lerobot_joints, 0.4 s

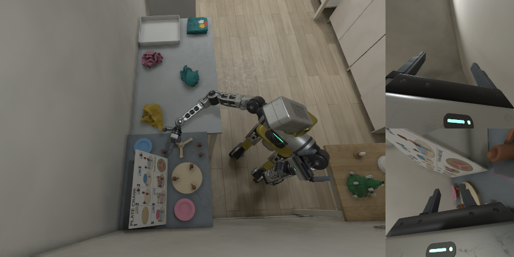R joints 31 61 -30 72 -44 33 7, 604 -401 979, 84 49 -24, -14 -23 -96, 46. L joints 36 -14 -23 138 34 26 129, 222 179 1440, -19 31 93, 19 94 -28, 110. Torso joints 429. Base. Camera 691 -27 2233, -23 -30 -93, -75 66 -3
{"right_j1.pos": 30.5, "right_j2.pos": 60.5, "right_j3.pos": -30.3, "right_j4.pos": 72.1, "right_j5.pos": -44.0, "right_j6.pos": 33.1, "right_j7.pos": 6.6, "right_grip.pos": 42, "left_j1.pos": 36.1, "left_j2.pos": -13.7, "left_j3.pos": -22.8, "left_j4.pos": 138.2, "left_j5.pos": 33.9, "left_j6.pos": 26.1, "left_j7.pos": 129.4, "left_grip.pos": 100, "t1.pos": 429.2, "forward.pos": 0.0, "left.pos": 0.0, "turn_left.pos": 0.0}

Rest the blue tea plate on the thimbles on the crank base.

{"right_j1.pos": 23.3, "right_j2.pos": 59.5, "right_j3.pos": -26.0, "right_j4.pos": 77.3, "right_j5.pos": -40.5, "right_j6.pos": 13.0, "right_j7.pos": 7.2, "right_grip.pos": 49, "left_j1.pos": 36.1, "left_j2.pos": -13.7, "left_j3.pos": -22.8, "left_j4.pos": 138.2, "left_j5.pos": 33.9, "left_j6.pos": 26.1, "left_j7.pos": 129.4, "left_grip.pos": 100, "t1.pos": 429.3, "forward.pos": 0.1, "left.pos": 0.0, "turn_left.pos": 0.0}
